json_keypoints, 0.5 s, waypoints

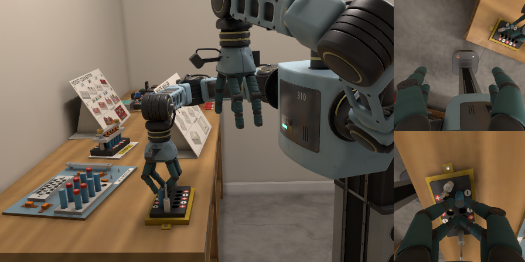R 430 -159 939, 0 0 -100, 88 -48 0, 13, tips 19 -14 131, 19 15 131, -19 6 128, -19 -6 128. L 308 102 1187, 0 0 -100, 0 -100 0, 112, tips 19 66 131, 19 -66 131, -19 -66 131, -19 66 131. Base. Camera 586 878 1390, -23 -93 -28, -97 26 -5
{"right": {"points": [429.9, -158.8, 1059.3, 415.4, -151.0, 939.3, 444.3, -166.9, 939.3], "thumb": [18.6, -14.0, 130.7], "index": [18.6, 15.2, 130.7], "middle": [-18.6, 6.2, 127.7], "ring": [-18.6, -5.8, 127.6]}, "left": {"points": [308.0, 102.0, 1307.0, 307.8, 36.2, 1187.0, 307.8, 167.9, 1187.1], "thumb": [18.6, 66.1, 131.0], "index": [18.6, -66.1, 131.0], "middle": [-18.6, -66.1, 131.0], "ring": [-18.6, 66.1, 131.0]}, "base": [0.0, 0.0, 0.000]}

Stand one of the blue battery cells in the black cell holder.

{"right": {"points": [429.1, -159.8, 1055.0, 420.6, -155.0, 935.0, 438.1, -164.7, 935.0], "thumb": [18.6, -4.4, 127.3], "index": [18.6, -0.7, 124.5], "middle": [-18.6, -1.2, 124.4], "ring": [-18.6, 1.4, 124.1]}, "left": {"points": [308.0, 101.9, 1307.0, 307.9, 36.1, 1186.9, 307.9, 167.8, 1187.1]}, "base": [-0.1, 0.0, 0.000]}
